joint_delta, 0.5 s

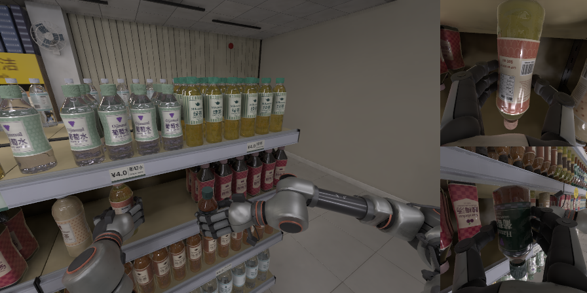R joints 42 76 -40 131 -116 31 111, 522 -210 1277, 73 59 -34, -63 78 0, 52, tips 0 -34 144, 23 35 147, 0 36 146, -23 33 146. L joints 48 17 -67 111 -20 -72 -23, 672 12 1272, 97 -20 -15, 21 98 0, 55, tips 0 39 145, 23 -33 147, 0 -33 147, -23 -34 147. Torso joints 878. Base. Camera 132 -44 1649, 83 -44 -35, -47 -88 0

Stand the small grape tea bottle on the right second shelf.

R568245485462241755662485t500522495i500483497m500487498r500492499 L500500500506501495498532t500514500i500482500m500483500r500483500 T499 B500500500
